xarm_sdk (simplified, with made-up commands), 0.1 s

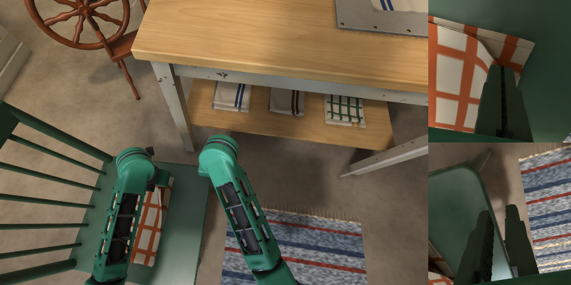R 395 17 539, 0 0 -100, 1 -100 0, 16. L 351 223 494, 1 0 -100, 0 -100 0, 2. Base. Camera 255 9 1224, 36 5 -93, 15 -99 0
right.set_servo_cartesian([394.7, 16.5, 539.2, 179.8, 0.1, 0.3])
right.set_gripper_position(129)
left.set_servo_cartesian([350.6, 222.5, 493.8, 179.8, -0.4, 0.1])
left.set_gripper_position(12)
base.move(0.0, 0.0, 0.0)

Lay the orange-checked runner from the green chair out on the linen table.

right.set_servo_cartesian([394.6, 16.4, 539.1, 179.8, 0.1, 0.3])
left.set_servo_cartesian([348.6, 225.1, 497.8, 179.8, -0.2, 0.1])
left.set_gripper_position(0)
base.move(-0.1, 0.1, 0.0)
